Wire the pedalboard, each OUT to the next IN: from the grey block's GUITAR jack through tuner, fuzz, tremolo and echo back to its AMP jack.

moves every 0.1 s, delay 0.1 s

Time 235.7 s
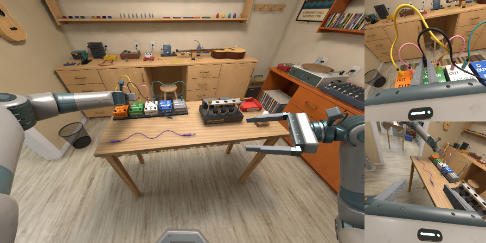C542 R559588330417542536533487593128e633627258 L404617445488547588599500514012e371556316

hold
hold
hold
hold
hold
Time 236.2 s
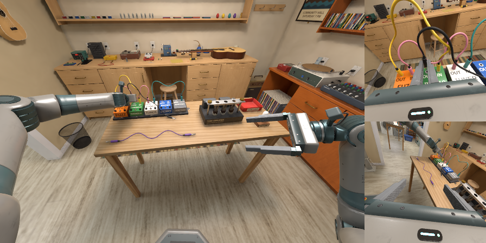C542 R559588330417542536533487593128e633627259 L404618445488547588599500514012e371557317

L501498499
hold
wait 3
L500501499
L501504499501500500500
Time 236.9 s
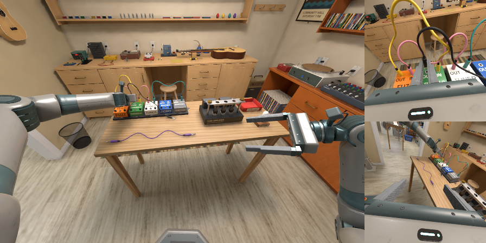C542 R559588330417542536533487593128e633627259 L405617445488547588599500514012e372557317

L501508499
L500512499
L500515499
L500517499e505510503
